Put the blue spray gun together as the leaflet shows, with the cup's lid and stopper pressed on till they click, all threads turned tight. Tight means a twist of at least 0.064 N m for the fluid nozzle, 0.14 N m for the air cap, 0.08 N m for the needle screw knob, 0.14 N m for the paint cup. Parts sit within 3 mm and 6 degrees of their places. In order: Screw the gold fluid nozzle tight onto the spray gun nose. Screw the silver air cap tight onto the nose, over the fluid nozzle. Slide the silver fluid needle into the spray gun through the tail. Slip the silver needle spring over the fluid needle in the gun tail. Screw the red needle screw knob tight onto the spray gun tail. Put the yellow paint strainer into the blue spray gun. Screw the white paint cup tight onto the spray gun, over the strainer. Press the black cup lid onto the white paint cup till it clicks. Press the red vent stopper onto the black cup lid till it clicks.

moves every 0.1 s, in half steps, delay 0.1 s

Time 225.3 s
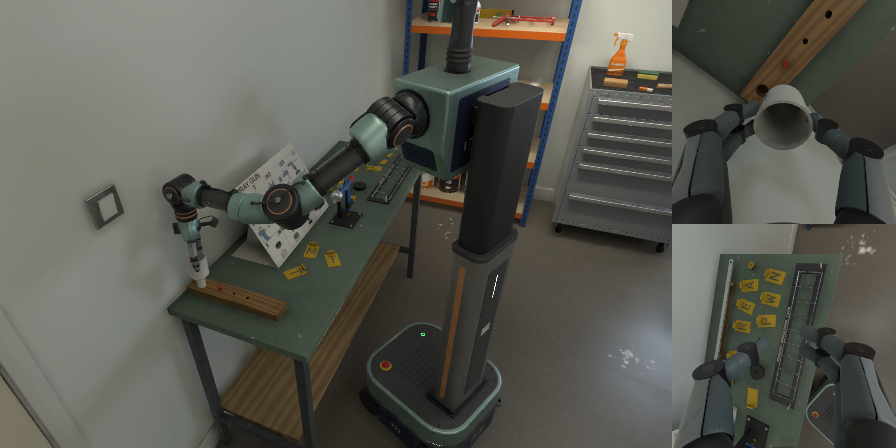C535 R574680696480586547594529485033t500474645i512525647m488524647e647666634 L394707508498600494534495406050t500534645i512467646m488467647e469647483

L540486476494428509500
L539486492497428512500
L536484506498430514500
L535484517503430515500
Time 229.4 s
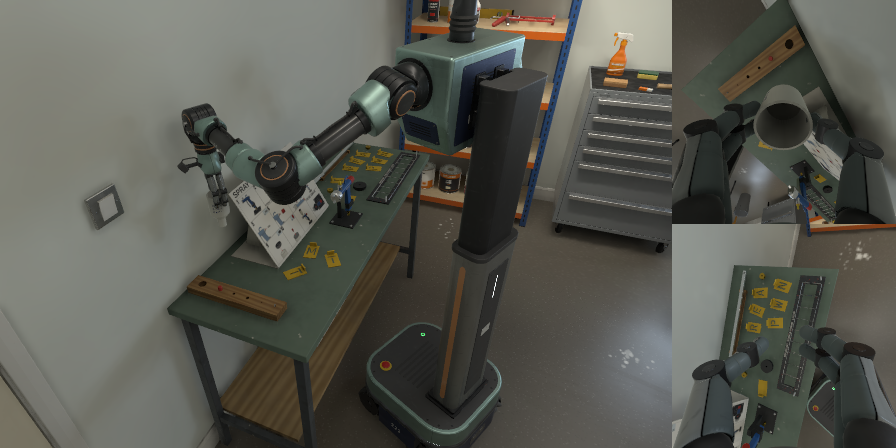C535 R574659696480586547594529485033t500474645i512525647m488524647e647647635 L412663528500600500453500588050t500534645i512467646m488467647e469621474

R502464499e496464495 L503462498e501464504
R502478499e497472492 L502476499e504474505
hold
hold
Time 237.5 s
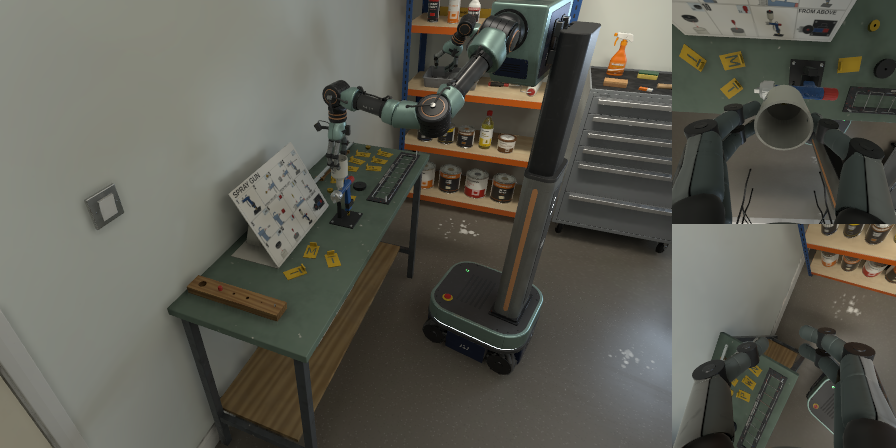C535 R625653796471586542595529505033t500474645i512525647m488524647e709639750 L500674598500600500550500587051t500535646i512467647m488467646e570621560

L503498500500614500500i500503500
L502498499500612500500
L503498498500614500500m500505499
L504498499500612500500
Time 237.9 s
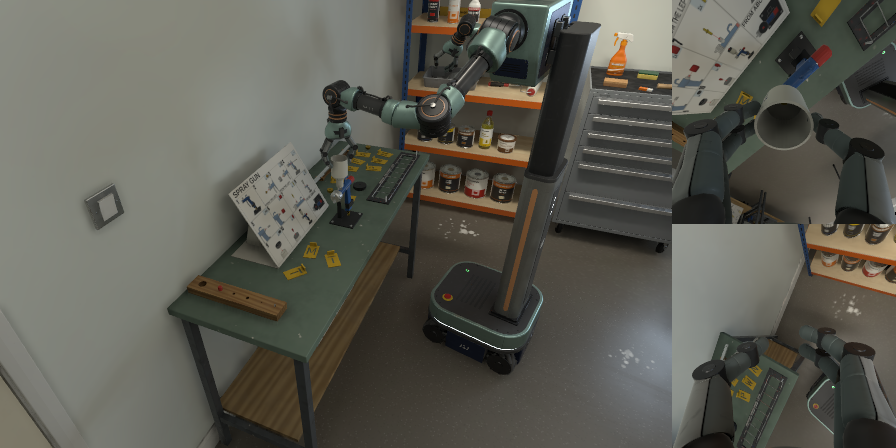C535 R625653796471586542595529505033t500474645i512525647m488524647e709639750 L500674598500600500597500523051t500535645i512467647m488467646e570621559

L504500499500616500500
L502500499500616500500
L502498499500614500500
L502498499500612500500
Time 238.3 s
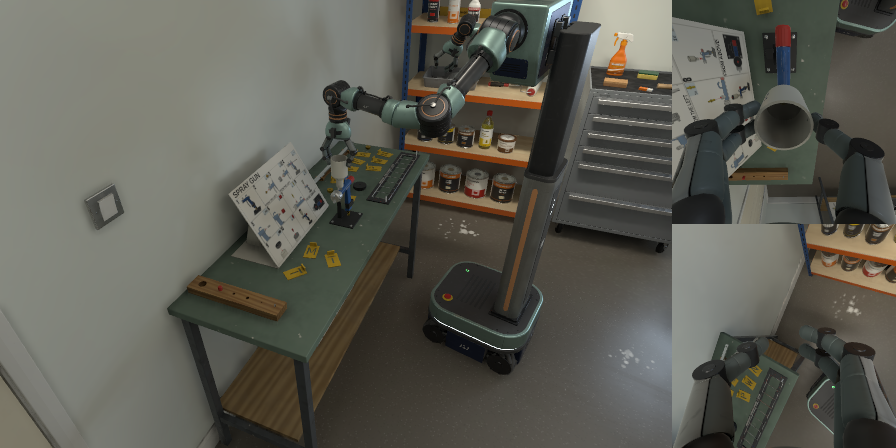C535 R625653796471586542595529505033t500474645i512525647m488524647e709639749 L501674598500600500583500444051t500535645i512467647m488467646e570621559

L502498499500614500500
L502498499500614500500
L503498498500612500500
L503498498500614500500
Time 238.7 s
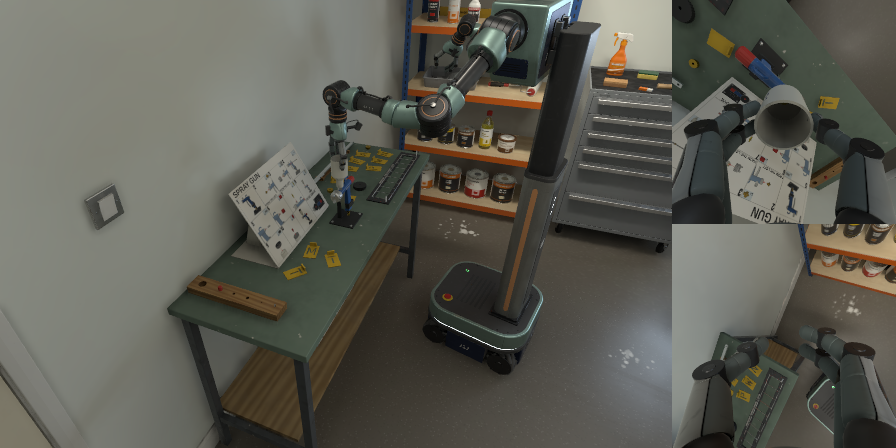C535 R625653796471586542595529505033t500474645i512525647m488524647e709639750 L501674597500600500517500401051t500535645i512467647m488467646e570621559

L502500499500616500500
L502500499500614500500
L502498499500612500500
L502498499500614500500
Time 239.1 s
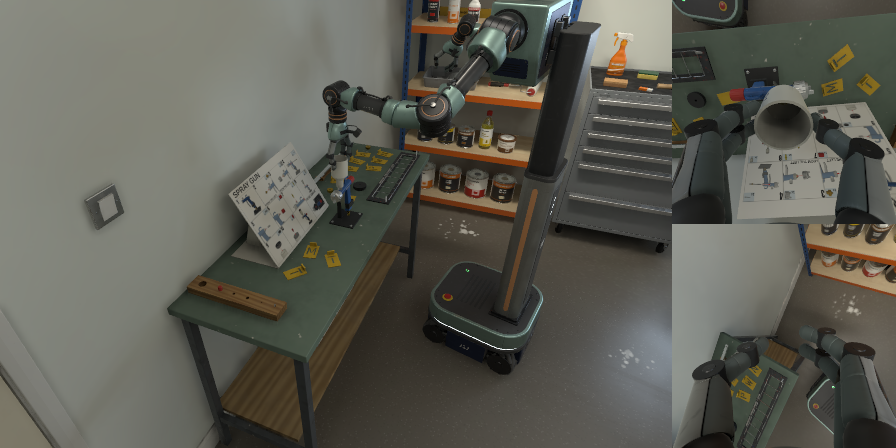C535 R625653796471586542595529505033t500474645i512525647m488524647e709639750 L500674597500600500439500420051t500535645i512467647m488467646e570621559

L502498499500614500500
L502500499500616500500t500496499m500504499
L502500499500614500500t500499500i500501500m500501500
L502498499500604500500t500501500i500499500m500499500
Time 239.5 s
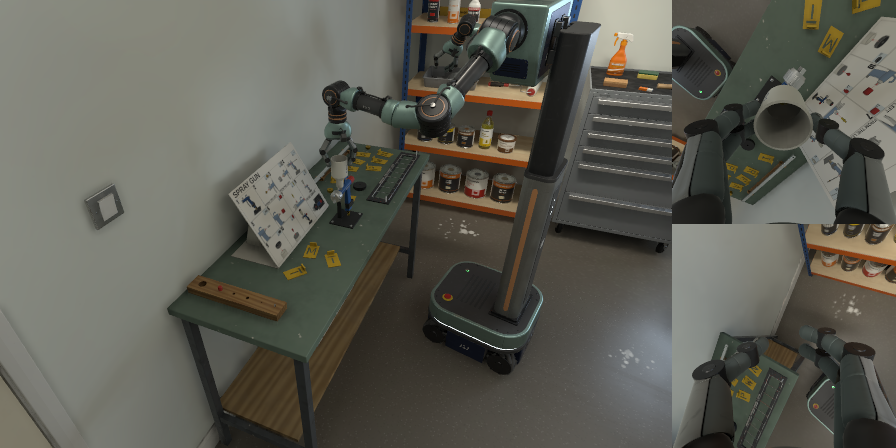C535 R625653796471586542595529505033t500474645i512525647m488524647e709639750 L500674597500600500400500490051t500535645i512467647m488466646e570621560

L502498499500570500500t500502500i500498500m500498500
Lt500503500i500496500m500497500
Lt500504500i500495500m500496500
L504498499500492500500m500496500
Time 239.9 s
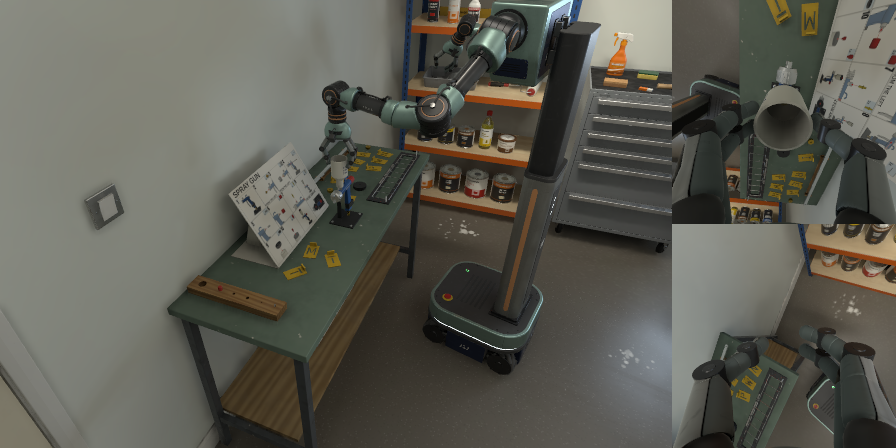C535 R625653796471586542595529505033t500474645i512525647m488524647e709639750 L500674597500600500405500531056t500538645i512464647m488464646e570621560

L504498499500458500500i500497500
L504498499500418500500
L502498499500396503500
L502496499498394501500
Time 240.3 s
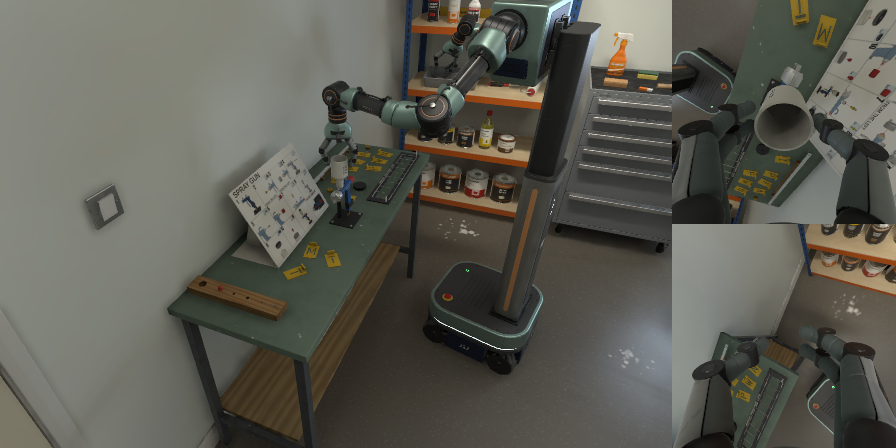C535 R625653796471586542595529505033t500474645i512525647m488524647e709639750 L501674597500600500400500492062t500540645i512461647m488461646e570621560

L502496499500392500500
L504498499500394500500
L504498499500392500500
L504498499500392500500
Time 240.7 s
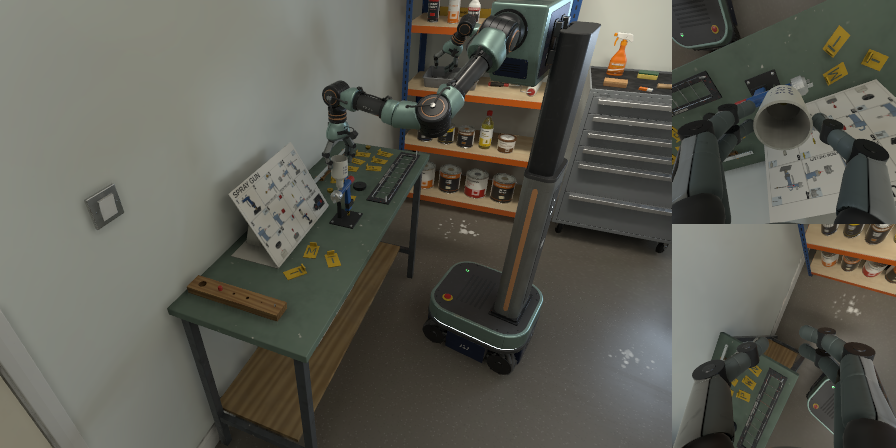C535 R625653796471586542595529505033t500474645i512525647m488524647e709639750 L500674597500600500434500425062t500540645i512461647m488461646e570621560

L502498499501392502500
L502498499498392501500
L503498500498392501500
L503498500500394500500
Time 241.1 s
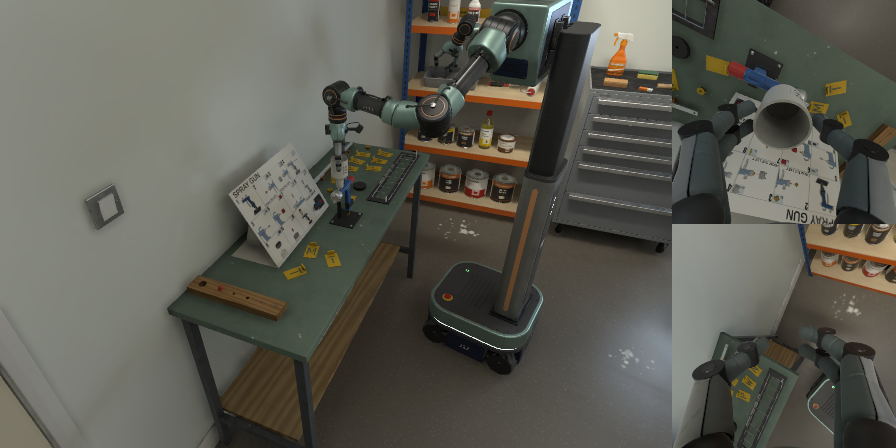C535 R625653796471586542595529505033t500474645i512525647m488524647e709639750 L500674597500600499505499400062t500540645i512461647m488461646e570621559

L504498499501392502500
L504496499500392500500
L504498499500394500500
L503498500500392500500
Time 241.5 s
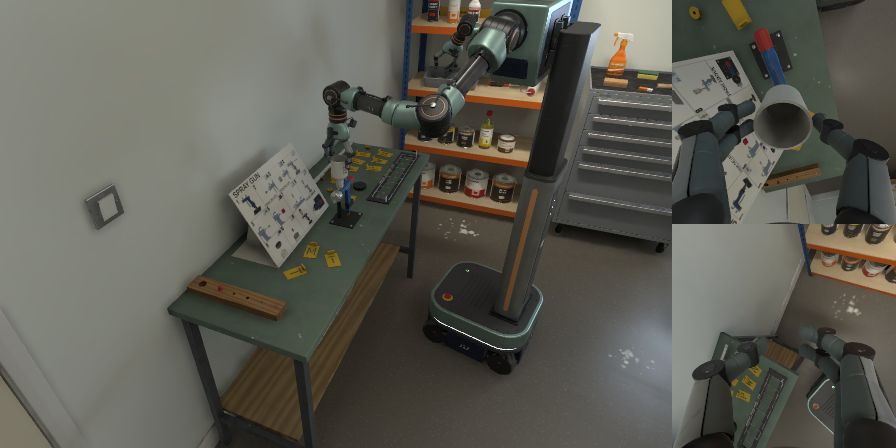C535 R625653796471586542595529505033t500474645i512525647m488524647e709639750 L501674597500600500573500432062t500540645i512461647m488461646e570621559

L503498500500392500500
L503498500498394501500
L502498499498392501500
L502496499501392502500
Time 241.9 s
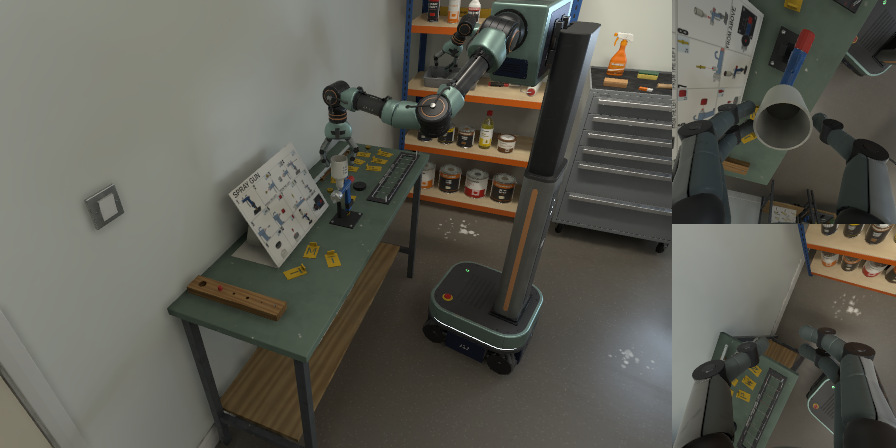C535 R625653796471586542595529505033t500474645i512525647m488524647e709639750 L501674598500600499600500503062t500540645i512461647m488461646e570621560

L503496500501394502500
L503498500500392500500t500496500i500504500m500504500
L503498500500394500500t500495500i500505500m500505500
L502498499498392501500t500495500i500505500
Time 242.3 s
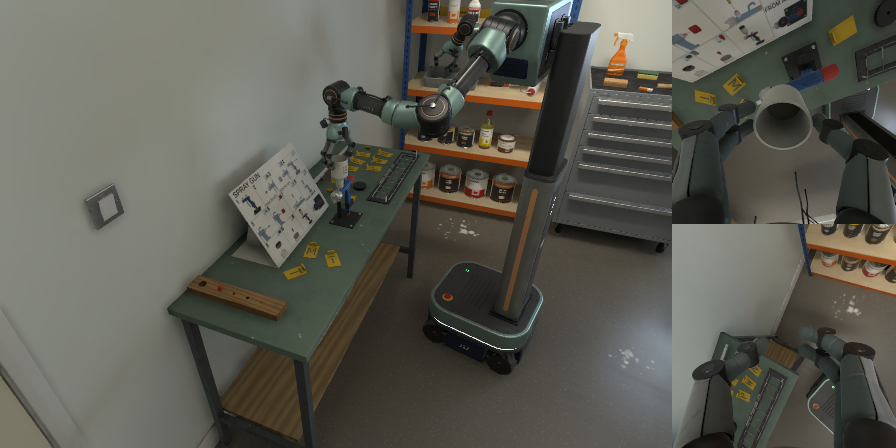C535 R625653796471586542595529505033t500474645i512525647m488524647e709639750 L501674598500600500570500572059t500539645i512462647m488462646e570621560

L502498499498392501500t500495500i500505500m500505500
L503498500500400500500t500499500i500505500m500505500
L502496499500436500500i500501500
L502496499500474500500t500496499i500503499m500502500
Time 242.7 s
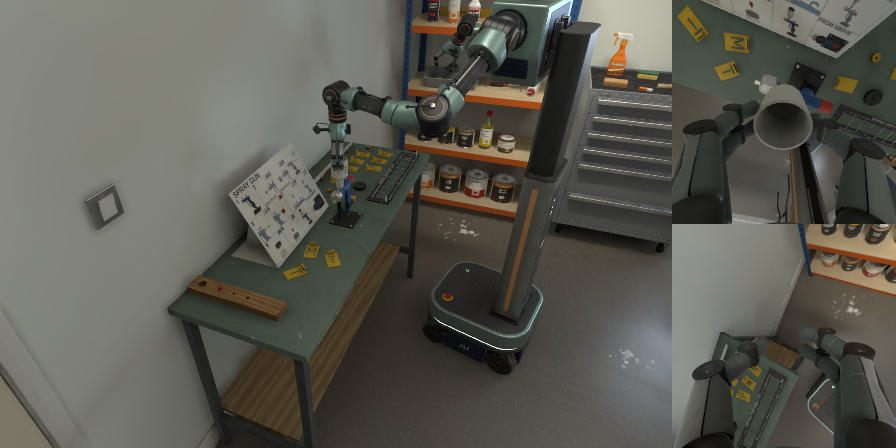C535 R625653796471586542595529505033t500474645i512525647m488524647e709639750 L501674598500600500504500600053t500536646i512466647m488466646e570622560

L503498500t500493499i500504499m500503500
hold
Lt500493499i500505499
Lm500504499
L502498499501522502500t500491499i500508499m500507499
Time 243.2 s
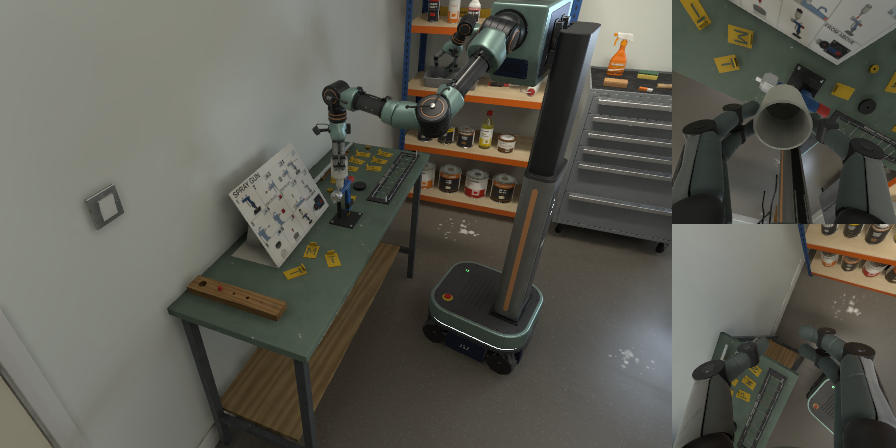C535 R625653796471586542595529505033t500474645i512525647m488524647e709639750 L500674598500600499500501600052t500535645i512466647m488466647e570622560

L503498498501564502500t500486497i500511498m500510498
L504496499500596500500
L504498499500606500500t500485497i500512498m500510498
L502498499500606500500
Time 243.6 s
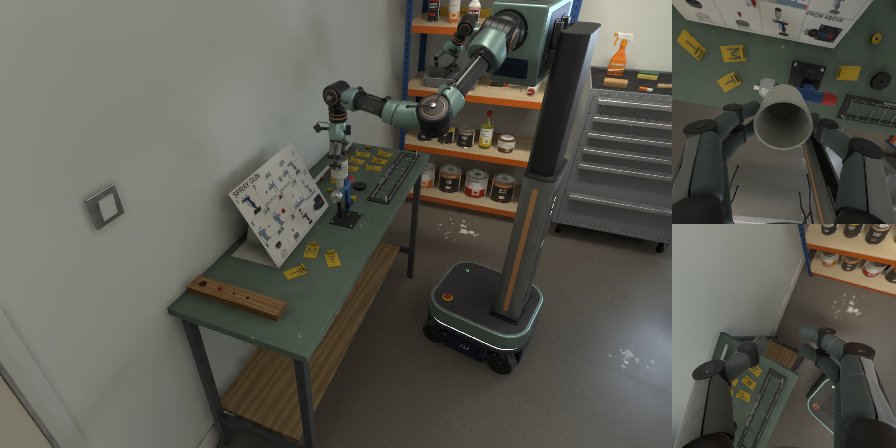C535 R625653796471586542595529505033t500474645i512525647m488524647e709639750 L501674598500600500538500592050t500534645i512466647m488467646e570621560

L503496498500608500500t500486497
L503498498500608500500
L503498498500608500500
L503496498500606500500
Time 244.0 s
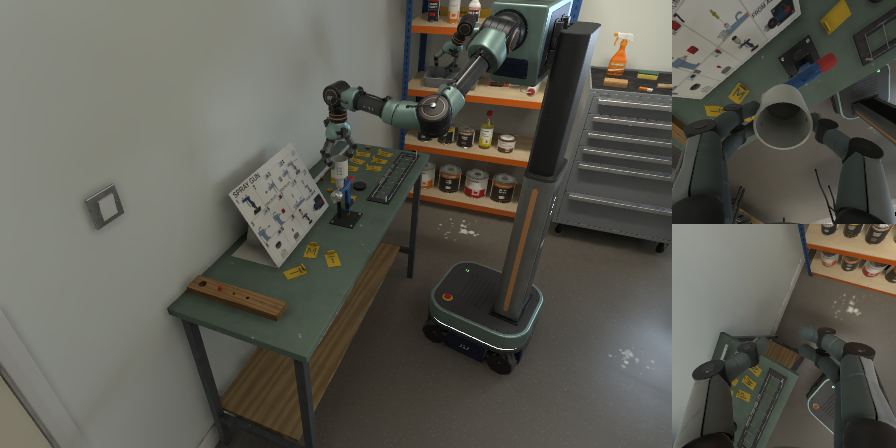C535 R625653796471586542595529505033t500474645i512525647m488524647e709639750 L501674598500600500592500539050t500534645i512467647m488467646e570621559

L502498499500606500500
L502498499500608500500
L502496499500606500500
L502498499499608498500
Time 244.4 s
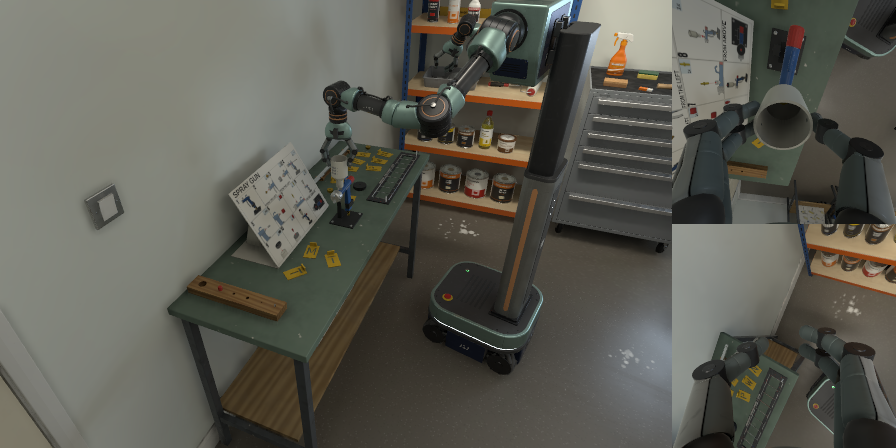C535 R625653796471586542595529505033t500474645i512525647m488524647e709639750 L501674597500600500594500465050t500534645i512467647m488467646e570621559

L502498499499608498500
L502496499500606500500
L502498499502606499500
L502498499500606500500
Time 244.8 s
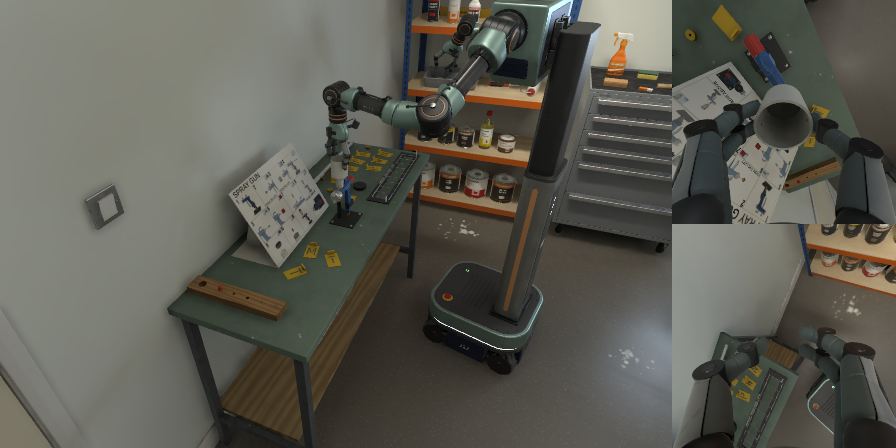C535 R625653796471586542595529505033t500474645i512525647m488524647e709639750 L500674597500600500542500409050t500534645i512467647m488467646e570621559

L502496499500608500500
L502498499500608500500
L502498499500608500500
L502496499500608500500
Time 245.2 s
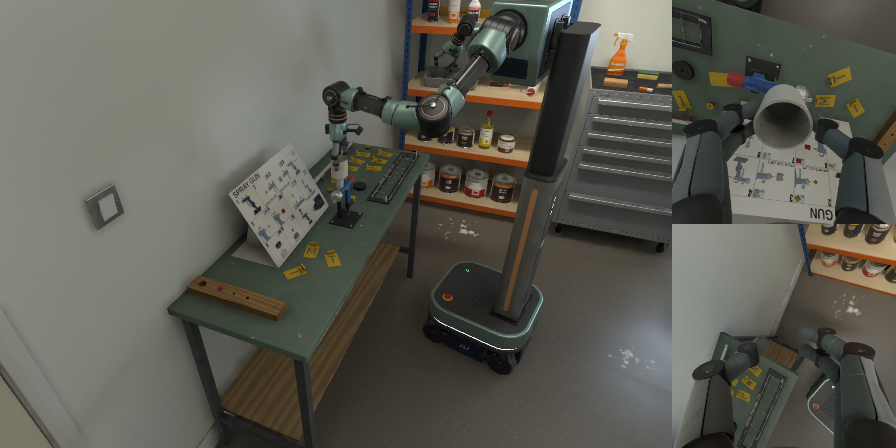C535 R625653796471586542595529505033t500474645i512525647m488524647e709639750 L500674597500600500467500406050t500534645i512467647m488467646e570621559

L502498499500606500500
L503498500500606500500
L503496500500608500500
L502498499500608500500t500493499i500506499m500505499
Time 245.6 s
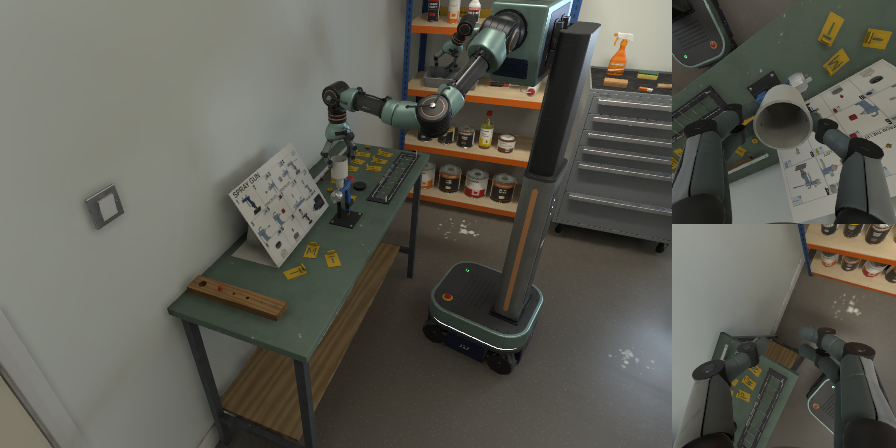C535 R625653796471586542595529505033t500474645i512525647m488524647e709639750 L500674597500600500410500456050t500534645i512467647m488467646e570621560

L503498500500606500500t500499500i500500501m500500501
L503496500500584500500t500502500i500499500m500499500
L502498499500542500500t500503500i500497500m500498500
L502498499t500504500i500497500m500496500
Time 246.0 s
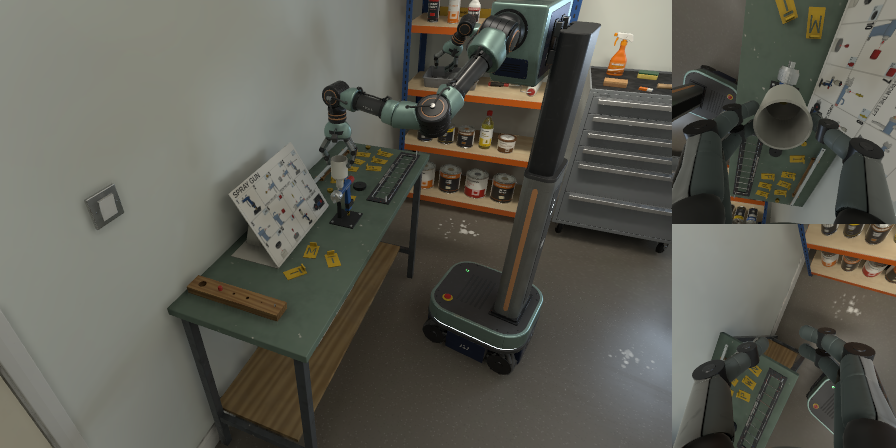C535 R625653796471586542595529505033t500474645i512525647m488524647e709639750 L500674598500600500403500525053t500535646i512465647m488466647e570622560

Lt500504500i500496500m500495500
L504498499500476500500
L503498498500436500500t500502500
L503498498500406503500
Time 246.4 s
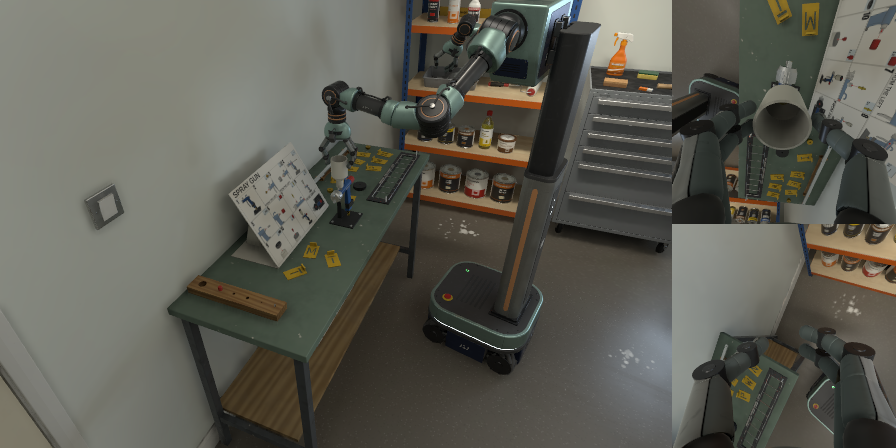C535 R625653796471586542595529505033t500474645i512525647m488524647e709639750 L500674598500600500403501525061t500539646i512461647m488461647e570622560

L502496499500394503500
L504498499500392500500
L503498498500392500500
L503498498500392500500
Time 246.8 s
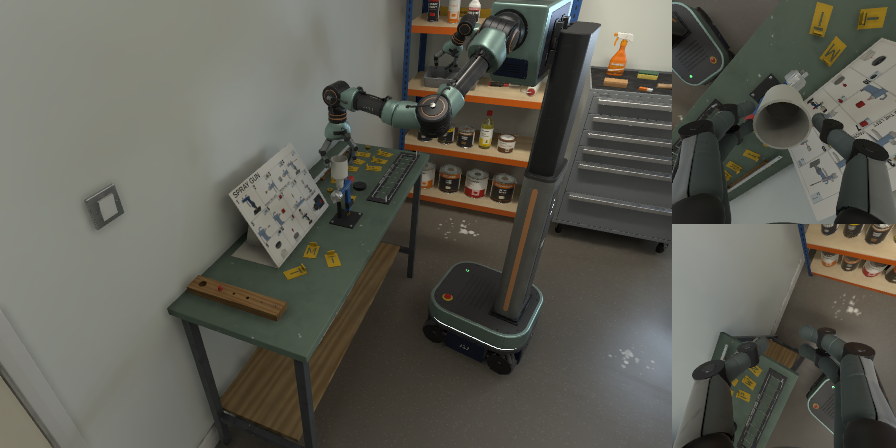C535 R625653796471586542595529505033t500474645i512525647m488524647e709639750 L500674597500600500410500455063t500540646i512461647m488461647e570621560

L502498499500392500500
L504498499500394500500
L504498499500394500500
L504498499500392500500
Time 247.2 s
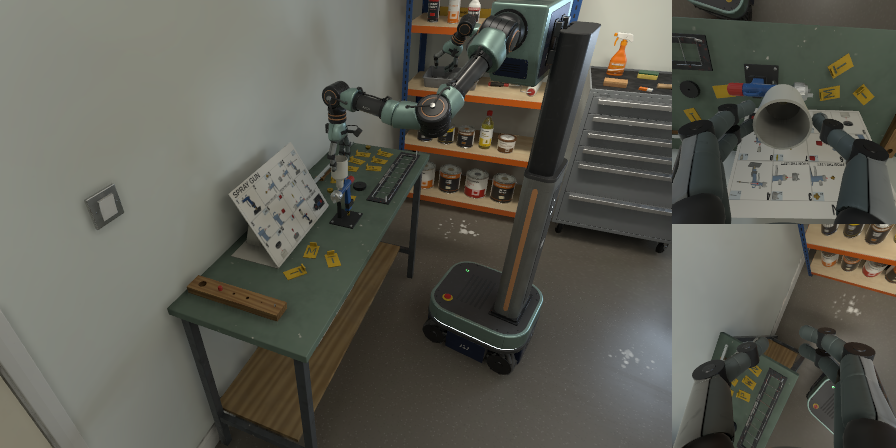C535 R625653796471586542595529505033t500474645i512525647m488524647e709639750 L500674597500600500467500406063t500540646i512461647m488461647e570621560

L504498499500392500500
L503498500498394501500
L503498500498394501500
L503498500501392502500
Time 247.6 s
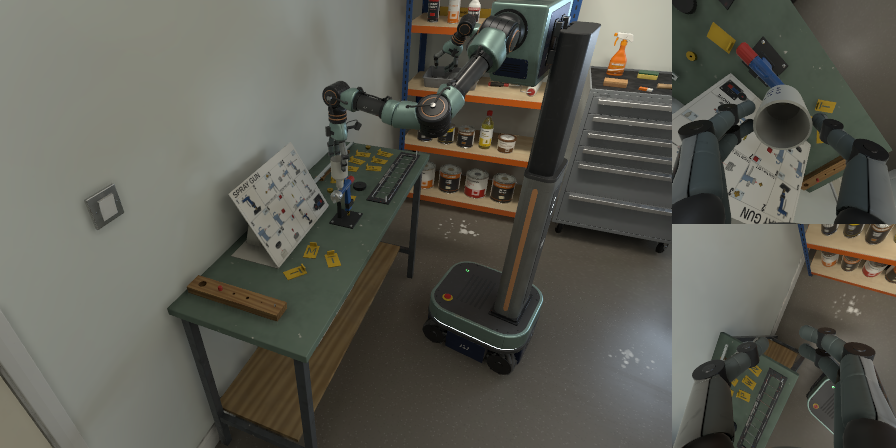C535 R625653796471586542595529505033t500474645i512525647m488524647e709639750 L501674597500600500542499409063t500540646i512461647m488461647e570621560

L504496499501394502500
L503496498500392500500
L503498500500392500500
L503498500500394500500
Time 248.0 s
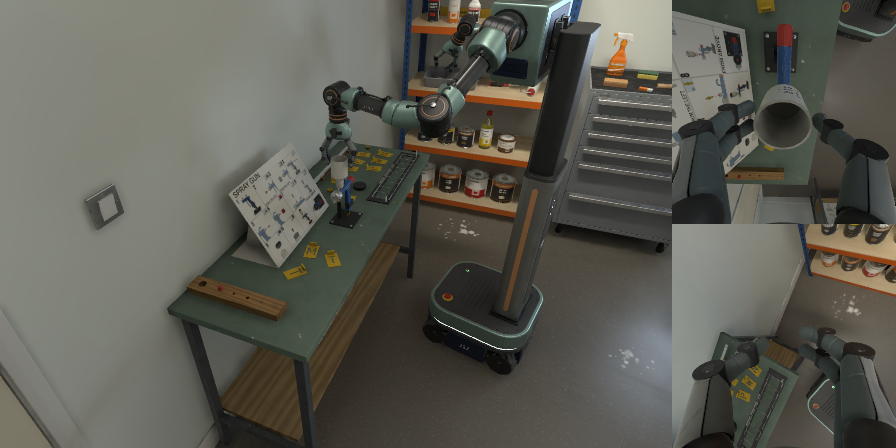C535 R625653796471586542595529505033t500474645i512525647m488524647e709639750 L501674597500600500594500466063t500540646i512461647m488461647e570621559

L503498500500392500500
L503498500498392501500
L503498500498394501500
L503498500500394500500t500495500i500505500m500505500
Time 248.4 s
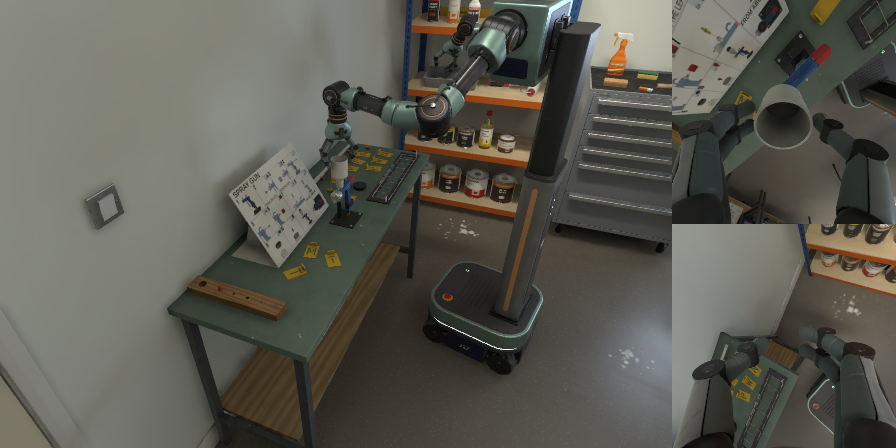C535 R625653796471586542595529505033t500474645i512525647m488524647e709639750 L501674598500600500591500541063t500540646i512461647m488461647e570621560

L502498499501392502500
L502498499501392502500t500495500m500505500
L502498499500392500500t500495500i500506500m500505500
L502498499500414500500t500499500m500505500
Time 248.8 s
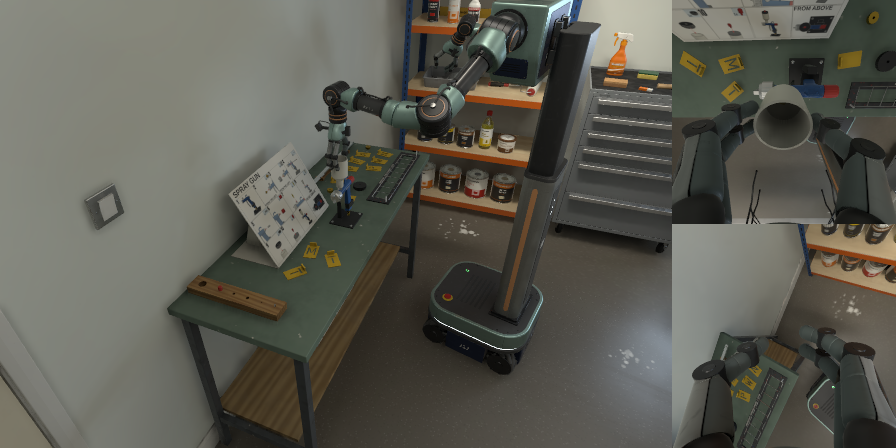C535 R625653796471586542595529505033t500474645i512525647m488524647e709639750 L501674598500600500538500593055t500536646i512465647m488465647e570621559

L503498500498456501500t500496499i500504499m500503499
Lt500490498i500507498m500506499
L503498500500500500500t500485497i500510498m500509498
Lt500487497i500510498
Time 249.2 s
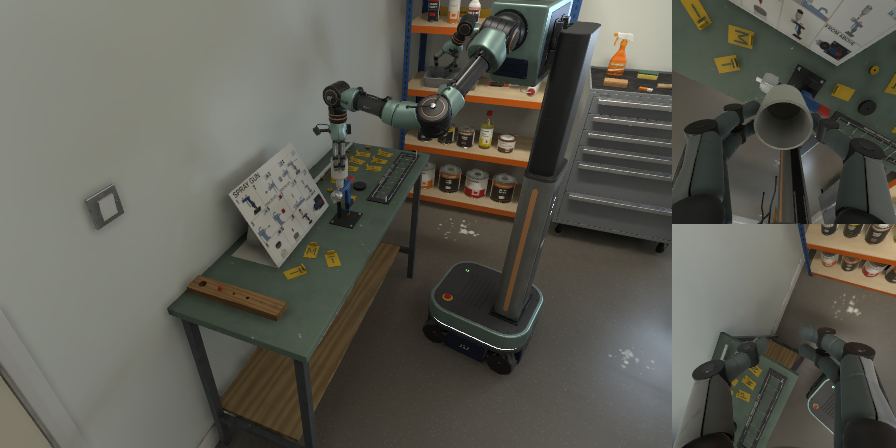C535 R625653796471586542595529505033t500474645i512525647m488524647e709639750 L501674598500600499499501600051t500535645i512467647m488467647e570622560

L502496499500524500500t500486497i500512498m500511498
L502496499500564500500
L503496498500594500500
L503496498500608500500
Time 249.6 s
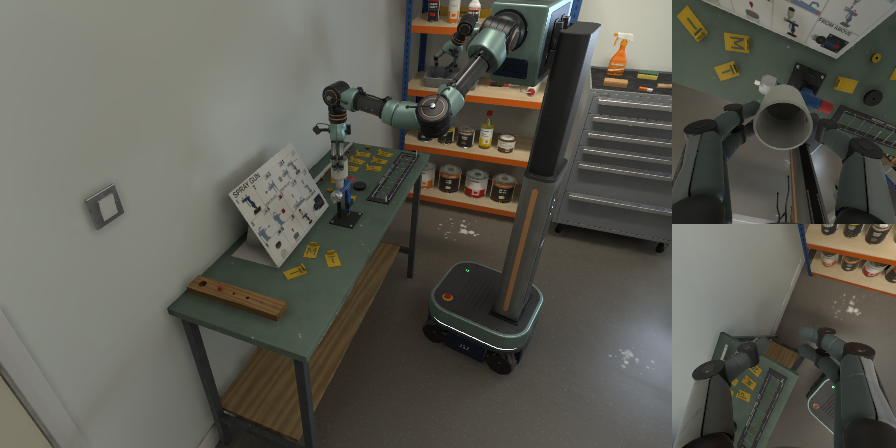C535 R625653796471586542595529505033t500474645i512525647m488524647e709639750 L501674598500600500519500598050t500534645i512467647m488467646e570622560

L503498498500608500500
L504498499500608500500
L503496498500608500500
L502496499502606499500
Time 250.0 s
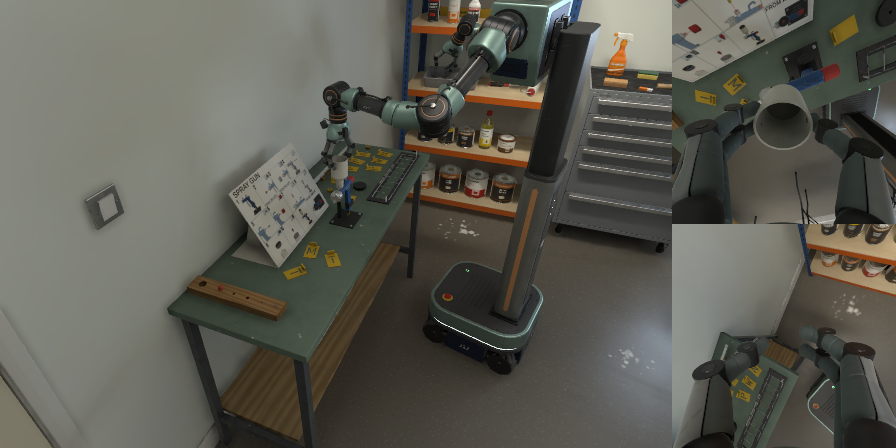C535 R625653796471586542595529505033t500474645i512525647m488524647e709639750 L501674598500600499582500557050t500534645i512467647m488467646e570621559

L502498499500606500500
L503498498500610500500
L503496498500610500500
L502498499500608500500
